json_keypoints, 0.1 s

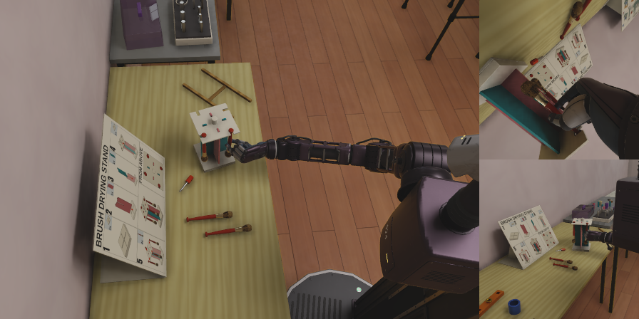R 534 -360 124, 91 -42 2, 42 90 -3, 4, tips 14 27 104, 13 48 106, 5 38 52, -8 36 47, -18 35 43. Base. Camera 440 399 1240, 4 -53 -84, -99 -16 5
{"arm": {"points": [425.3, -309.2, 121.4, 528.9, -370.9, 124.7, 539.0, -349.3, 123.9], "thumb": [14.0, 26.8, 104.0], "index": [13.3, 48.5, 106.0], "middle": [5.2, 37.9, 52.4], "ring": [-8.4, 36.0, 46.6], "little": [-18.2, 34.8, 42.7]}, "base": [0.0, 0.0, 0.000]}

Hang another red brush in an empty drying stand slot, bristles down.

{"arm": {"points": [425.2, -309.1, 121.5, 527.8, -372.9, 124.8, 539.9, -347.2, 123.9], "thumb": [14.0, 22.8, 104.0], "index": [13.4, 52.5, 106.0], "middle": [5.2, 38.0, 52.3], "ring": [-8.5, 36.2, 46.3], "little": [-17.9, 34.7, 42.7]}, "base": [0.1, -0.1, 0.000]}
